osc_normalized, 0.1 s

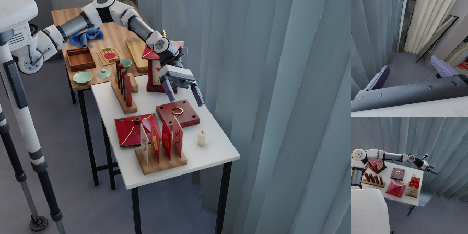R 462 -616 361, -40 -86 -31, -85 23 47, 110. Camera -260 -1274 1090, 55 54 -63, 71 -71 1

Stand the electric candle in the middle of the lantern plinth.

[0.026, 0.019, -0.102, 0.155, -0.012, 0.002, -1.00]
